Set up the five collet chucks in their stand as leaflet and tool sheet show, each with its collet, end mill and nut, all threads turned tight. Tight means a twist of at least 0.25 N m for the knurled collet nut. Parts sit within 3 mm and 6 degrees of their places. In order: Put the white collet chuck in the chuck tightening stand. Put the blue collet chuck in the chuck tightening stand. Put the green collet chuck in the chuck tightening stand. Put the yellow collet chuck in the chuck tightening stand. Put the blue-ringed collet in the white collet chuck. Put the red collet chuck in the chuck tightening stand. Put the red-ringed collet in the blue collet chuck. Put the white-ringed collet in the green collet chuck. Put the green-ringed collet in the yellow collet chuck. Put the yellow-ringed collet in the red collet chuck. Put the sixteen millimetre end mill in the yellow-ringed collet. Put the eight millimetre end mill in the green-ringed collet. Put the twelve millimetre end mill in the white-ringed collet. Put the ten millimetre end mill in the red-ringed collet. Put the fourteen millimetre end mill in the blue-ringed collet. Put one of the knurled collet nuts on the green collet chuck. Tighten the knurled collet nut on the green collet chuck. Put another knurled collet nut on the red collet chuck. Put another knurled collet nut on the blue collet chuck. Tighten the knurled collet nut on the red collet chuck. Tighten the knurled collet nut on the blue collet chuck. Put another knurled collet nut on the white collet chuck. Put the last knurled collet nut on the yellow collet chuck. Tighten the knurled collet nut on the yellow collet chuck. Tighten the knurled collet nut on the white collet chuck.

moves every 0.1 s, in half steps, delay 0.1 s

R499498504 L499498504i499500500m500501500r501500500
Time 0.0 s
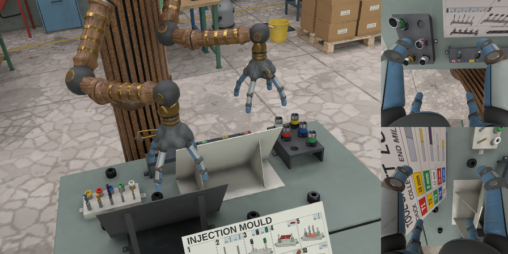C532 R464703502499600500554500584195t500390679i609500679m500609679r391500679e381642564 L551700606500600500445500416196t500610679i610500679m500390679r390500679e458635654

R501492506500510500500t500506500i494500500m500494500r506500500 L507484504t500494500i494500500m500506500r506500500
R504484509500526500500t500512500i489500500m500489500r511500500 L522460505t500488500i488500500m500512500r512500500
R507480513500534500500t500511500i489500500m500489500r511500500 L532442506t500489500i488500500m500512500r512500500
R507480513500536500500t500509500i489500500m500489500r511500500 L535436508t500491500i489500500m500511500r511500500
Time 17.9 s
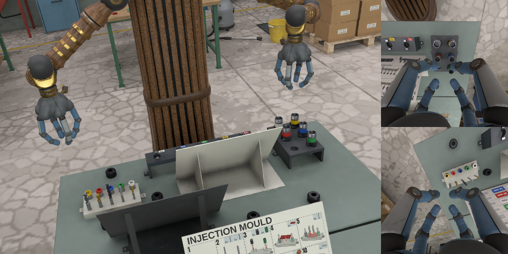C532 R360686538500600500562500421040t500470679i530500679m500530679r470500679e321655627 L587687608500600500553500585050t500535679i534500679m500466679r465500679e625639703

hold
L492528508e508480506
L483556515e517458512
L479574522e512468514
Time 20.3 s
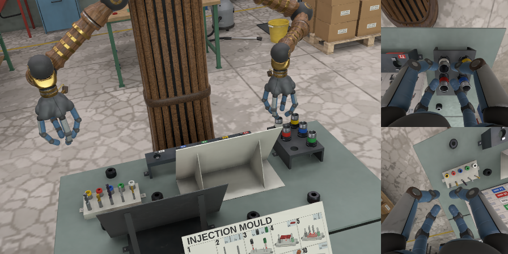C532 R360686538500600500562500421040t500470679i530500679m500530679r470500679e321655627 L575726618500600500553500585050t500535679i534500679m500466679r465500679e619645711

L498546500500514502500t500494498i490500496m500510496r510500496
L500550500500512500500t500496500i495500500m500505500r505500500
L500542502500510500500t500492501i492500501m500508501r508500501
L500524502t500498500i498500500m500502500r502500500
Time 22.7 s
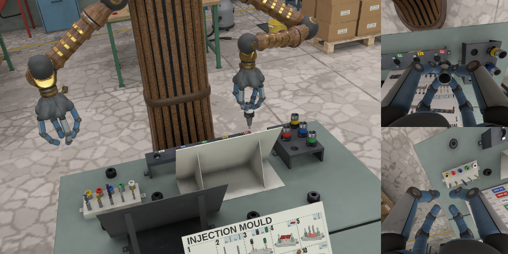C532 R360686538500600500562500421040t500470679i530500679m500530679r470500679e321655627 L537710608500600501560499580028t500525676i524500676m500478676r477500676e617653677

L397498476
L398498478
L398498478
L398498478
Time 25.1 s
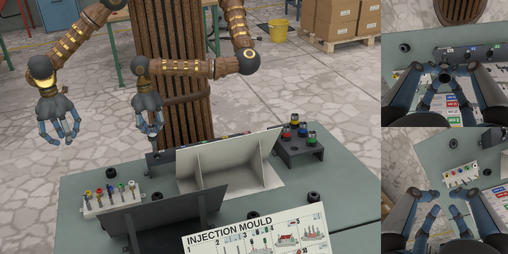C532 R360686538500600500562500421040t500470679i530500679m500530679r470500679e321655627 L434713583499600500560500580028t500525676i524500676m500478676r477500676e537652596

hold
L503494503
hold
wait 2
L505522503500502500500
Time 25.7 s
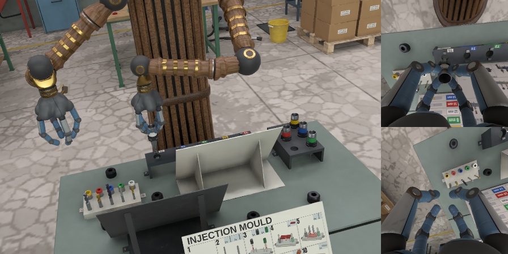C532 R360686538500600500562500421040t500470679i530500679m500530679r470500679e321655627 L434713583499600500560500580028t500525676i524500676m500478676r477500676e538652596

L505548503500504498500
L505564503e497520513
L502566501e497520513
L502560501e499518513
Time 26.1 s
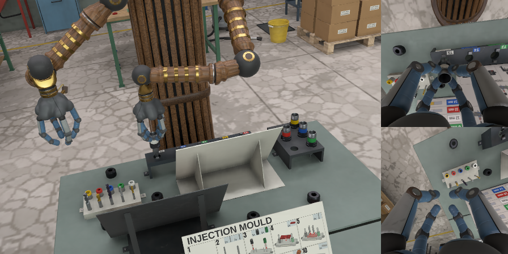C532 R360686538500600500562500421040t500470679i530500679m500530679r470500679e321655627 L435724583501600500562499579028t500525676i524500676m500478676r477500676e538655598

L502546501e497514511
L502532501m502527483r529498480e498510507
L502520501
L503508503
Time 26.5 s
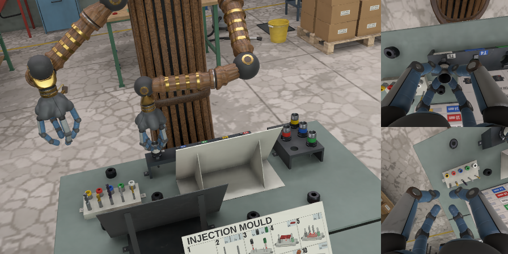C532 R360686538500600500562500421040t500470679i530500679m500530679r470500679e321655627 L435735583500600500562500579028t500525676i525500676m500478676r477500676e537659601

hold
hold
L503500503t500489494i483501491m501515492r516500491
Lt500501500i499500500m500501500r501500500
Li501500500m500499500r499500500
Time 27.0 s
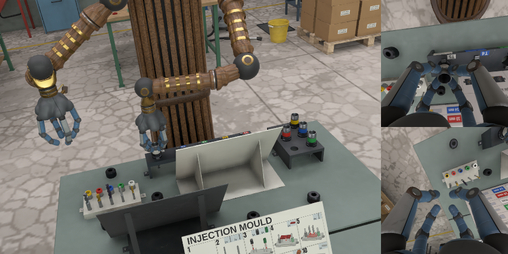C532 R360686538500600500562500421040t500470679i530500679m500530679r470500679e321655627 L435736583500600500562500579028t500525676i525500677m500477676r477500675e537660601

L501496504t500502500i501500500m500499500r499500500
L501472504t500502499i501500499m500499499r499500499
L505442503t500503499i502500499m500498499r498500499
L524422504500496500500t500502500i503500499m500498499r497500499e523476486
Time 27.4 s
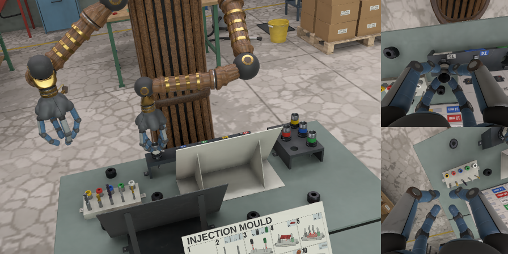C532 R360686538500600500562500421040t500470679i530500679m500530679r470500679e321655627 L435733583500600500562500579034t500527676i527500677m500474677r475499676e537659601

L549422508500490500500t500503501i504500501m500496501r495500501e544478493
L577448512500482500500t500504502i505500502m500494502r494500502e567496512
L598478513500476500500t500504502i504500502m500494503r494500503e582510531
L607496515502474500500t500503502i503500501e589516544
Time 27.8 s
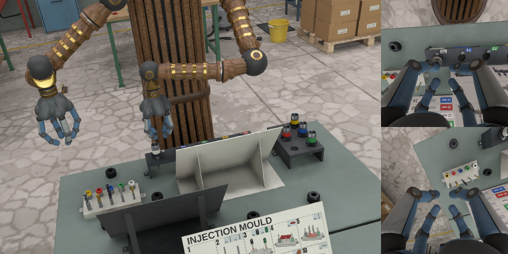C532 R360686538500600500562500421040t500470679i530500679m500530679r470500679e321655627 L444719584500600499556501583041t500531677i531500677m500471677r471499676e548656601

L607502517502474500500t500502501i502500501m500497501r497501502e589516550
L607508517501474498500e586514555
L607508515501474498500e585512559
L607506515501474498500i501500500r499500500e584508564
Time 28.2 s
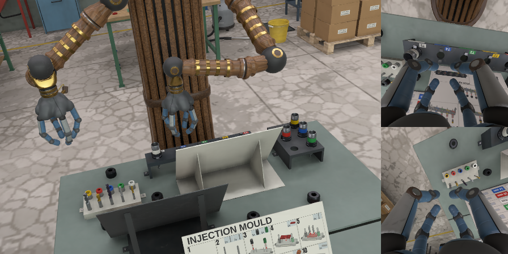C532 R360686538500600500562500421040t500470679i530500679m500530679r470500679e321655627 L467719587499600499539501592048t500534679i534500679m500466678r466500679e568660612

L609506516501474498500e581504569
L609506516501474498500e577500571
L607508517501472498500e574498574
L607508515502474500500e571494577
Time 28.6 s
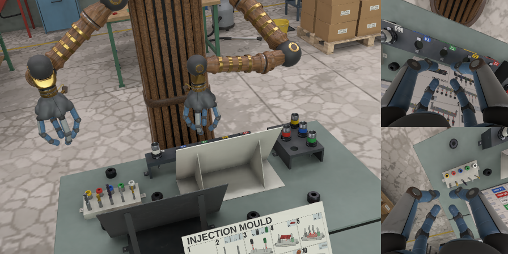C532 R360686538500600500562500421040t500470679i530500679m500530679r470500679e321655627 L490720589499600500520501598049t500534679i535500679m500466678r465500679e587661628

L607506515500474500500e567490580
L607504515500474498500e561488582
L607506517501474498500e555484581
L607506515502474500500
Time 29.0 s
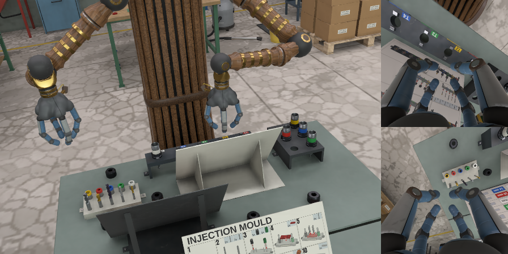C532 R360686538500600500562500421040t500470679i530500679m500530679r470500679e321655627 L513722592499600499500501600049t500534679i535500679m500466678r465500679e603659647

L607506515502474500500
L607504515501474498500
L607506515500474498500
L607506515500474500500e532478579
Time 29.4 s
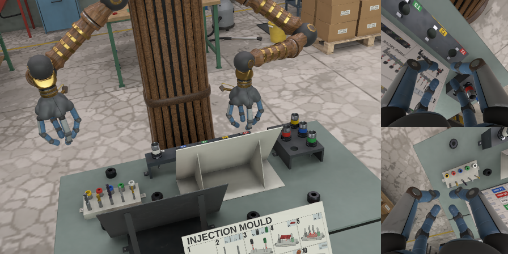C532 R360686538500600500562500421040t500470679i530500679m500530679r470500679e321655627 L536723595500600500480500598049t500534679i535500679m500466678r465500679e613656666

L607504517500474500500e527476574
L605504515500474498500e519480569
L607506515500474498500e514482565
L605506515500476500500
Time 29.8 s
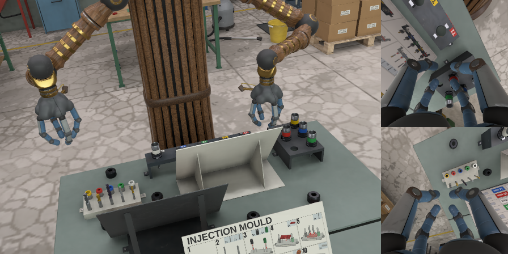C532 R360686538500600500562500421040t500470679i530500679m500530679r470500679e321655627 L560724598500600500461500592049t500534679i535500679m500466678r465500679e619651684

L605504515500476500500
L605504515500474500500
L603506516500474498500
L588504513500478498500e503488530
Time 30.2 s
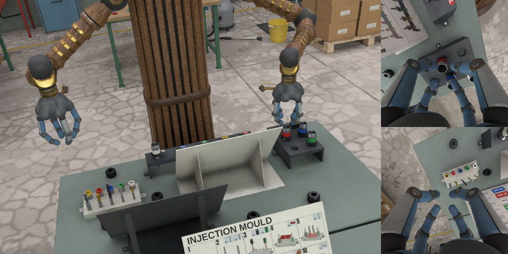C532 R360686538500600500562500421040t500470679i530500679m500530679r470500679e321655627 L583726600499600500444500583049t500534679i535500679m500466678r465500679e620648698

L568502510500484498500e504488517
L545502505500490498500
L524500506500494500500
hold
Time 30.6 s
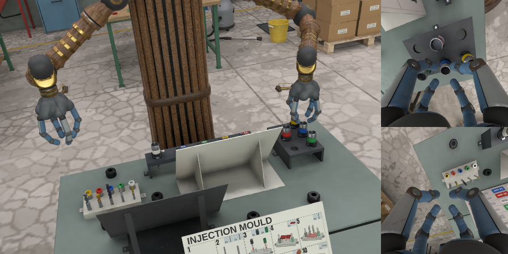C532 R360686538500600500562500421040t500470679i530500679m500530679r470500679e321655627 L598727602500600500434500575049t500534679i535500679m500466678r465500679e621646704

hold
L499500502500500498500
hold
hold
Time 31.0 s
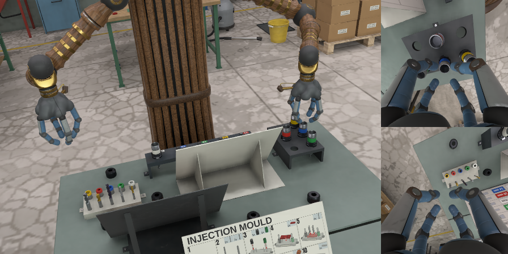C532 R360686538500600500562500421040t500470679i530500679m500530679r470500679e321655627 L599727603500600500433500574049t500534679i535500679m500466678r465500679e621646705

hold
hold
L498498500
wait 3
R516534506500494500500e485482508 L499524502t500499500i498500500m500501500r502500500
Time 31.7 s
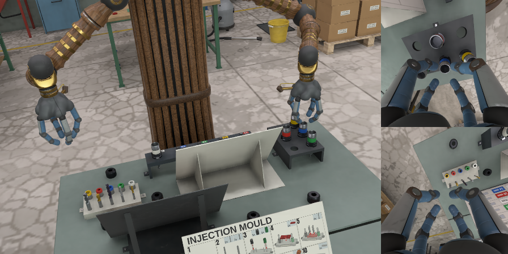C532 R360686538500600500562500421040t500470679i530500679m500530679r470500679e321655627 L599727602500600500433500574049t500534679i535500679m500466678r465500679e620646704

R533572510500488500500e468464514 L497546503500498500500t500494497i491500496m500509496r510500496
R540592513500484500500e466456511 L497550503t500496500i496500500m500504500r505500500
R543598514500484498500e473460500 L499540502500498500500t500492501i492500501m500508501r508500501
R545602516500484498500e494490500 L500522502t500496501i497500501m500503501r502500501
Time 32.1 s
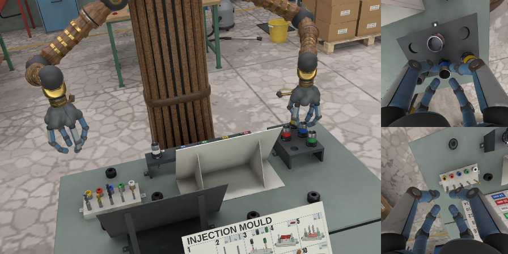C532 R366699539499600500567501426040t500470679i530500679m500530679r470500679e316649629 L599735603500600500432500574040t500530677i529500677m500471677r471500677e619649704

R545602516498482499500e515524501 Lt500491496i485500494m500514494r515500493
R547600515498482499500e525538502 Lt500500501i498500500m500501500r502500500
R545600516500484498500e529540499 Lt500499500i500500501r501500500
R545600516500484500500 L499498502t500490495i486500493m500513494r515500493
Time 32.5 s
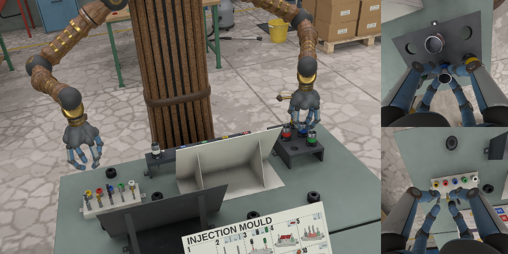C532 R376722542500600500576500435040t500470679i530500679m500530679r470500679e318651629 L599738603500600500432500573031t500526678i525500677m500476677r475500678e618651704

R541596515498484500500 Lt500479488i471500482m500528483r529500482
R533576510498486499500 L500494502t500475485i465500476m500534477r535500476
R525554508498490499500 L500482502t500477486i467500478r534500477
R514532507 L499454502m500532479
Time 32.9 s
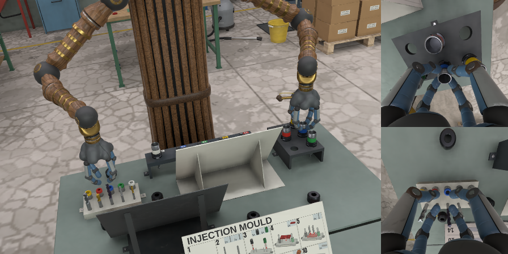C532 R385742544500600501583500445040t500470679i530500679m500530679r470500679e324659628 L599738603500600500432500573027t500524677i523500677m500477677r476500677e618651704

R508516506500498500500 L499426502
L499400502e523460494
L498390500m499532479e527454491
R498500500 L494390500500502500500e526456487
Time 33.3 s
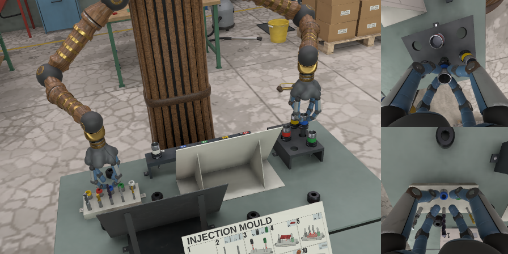C532 R387747545500600500585500447040t500470679i530500679m500530679r470500679e325661628 L599724603500600500432500573027t500523677i523500677m501477677r477500677e621645705

R498500500 L485396499500504500500e522460482
L454418497500510500500e517472469
L420446493502516501500e511488454
L399476490502520501500e504504441
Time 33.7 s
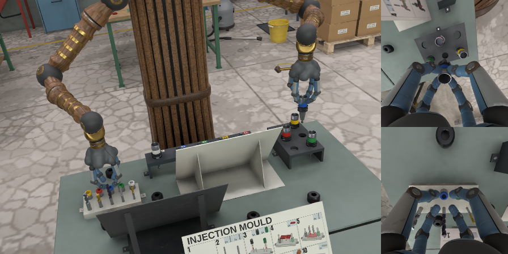C532 R387747545500600500585500447040t500470679i530500679m500530679r470500679e325661628 L595703602500600499435501576027t500523677i523500677m500477677r477500677e625637702

L394494489500522500500e499512436
L393504492500522500500e495516431
L393504492500522500500e492518426
L393504492500524502500e487520421
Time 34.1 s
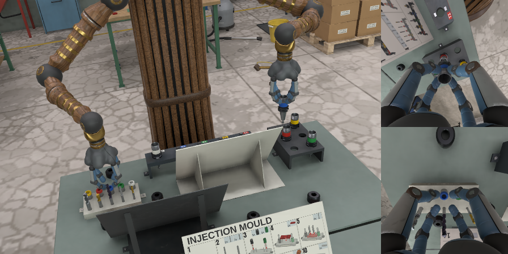C532 R387747545500600500585500447040t500470679i530500679m500530679r470500679e326661628 L572701600500600500448500585027t500523677i523500677m500477677r477500677e625639689

L393504492500524502500e482522418
L395506491500522500500e480516410
L395504491500522500500e489484396
L395504491500522502500e484482393
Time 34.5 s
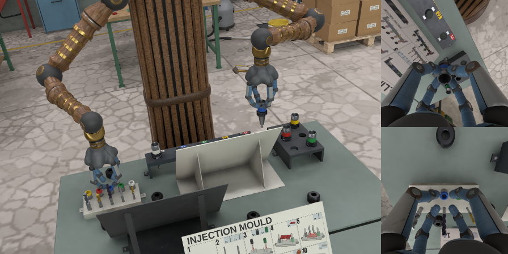C532 R387747545500600500585500447040t500470679i530500679m500530679r470500679e325661628 L549703598501600500463500593027t500523677i523500677m500477677r477500677e621643671

L395504491499522502500e467502399
L393504492499522502500e454518404
L395504491500524502500e445520404
L397504491500524502500e438520408
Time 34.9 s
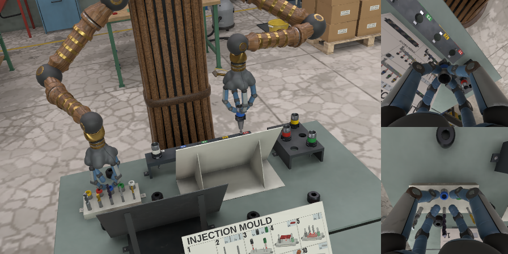C532 R387747545500600500585500447040t500470679i530500679m500530679r470500679e325661628 L526705595500600500479500598027t500523677i523500677m500477677r477500677e615643648

L395504493499522502500e433518412
L395504493498522500500e429514413
L397504492498522500500e424514418
L395504491499522502500e419512423
